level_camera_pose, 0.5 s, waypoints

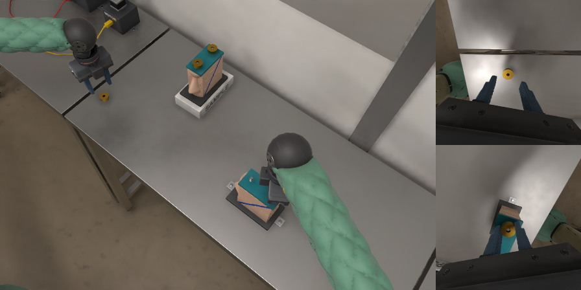R 152 881 358, 0 100 0, -12 0 -99, 27. L -349 947 741, 0 100 0, 78 0 62, 49. Camera 1879, 1 87 49, 100 -2 0
R538720339500600500488500401027 L413737435500600500578500562049

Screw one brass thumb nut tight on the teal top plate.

R538720339500600500406500466000
